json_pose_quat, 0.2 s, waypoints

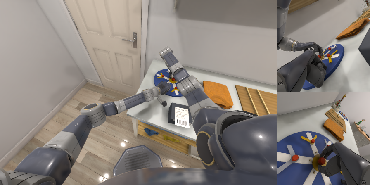R 589 -416 38, 0 0 -100, -55 -83 -1, 28, tips 16 25 124, 25 66 126, 7 68 126, -10 42 56, -22 42 51. L 489 -323 20, 25 -48 -84, -39 74 -54, 0, tips 21 -44 80, 17 -50 125, 6 -43 74, -10 -40 66, -22 -38 60. Base. Head -12 53. Camera 105 -15 585, 59 -13 -80, -21 -98 0
{"right": {"position": [0.589, -0.416, 0.038], "rotation": [0.002, -0.957, 0.289, -0.002], "gripper": 0.028, "thumb": [0.016, 0.025, 0.124], "index": [0.025, 0.066, 0.126], "middle": [0.007, 0.068, 0.126], "ring": [-0.010, 0.042, 0.056], "little": [-0.022, 0.042, 0.051]}, "left": {"position": [0.489, -0.323, 0.020], "rotation": [0.066, -0.231, 0.931, -0.274], "gripper": 0.000, "thumb": [0.021, -0.044, 0.080], "index": [0.017, -0.050, 0.125], "middle": [0.006, -0.043, 0.074], "ring": [-0.010, -0.040, 0.066], "little": [-0.022, -0.038, 0.060]}, "base": [0.000, 0.000, 0.000], "head": [-0.210, 0.926]}

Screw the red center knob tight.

{"right": {"position": [0.590, -0.417, 0.037], "rotation": [0.002, -0.981, 0.193, -0.001], "gripper": 0.029, "index": [0.025, 0.069, 0.126], "ring": [-0.010, 0.042, 0.059], "little": [-0.022, 0.041, 0.055]}, "left": {"position": [0.490, -0.322, 0.009], "rotation": [0.066, -0.234, 0.933, -0.266], "index": [0.016, -0.054, 0.126], "ring": [-0.010, -0.041, 0.066]}}
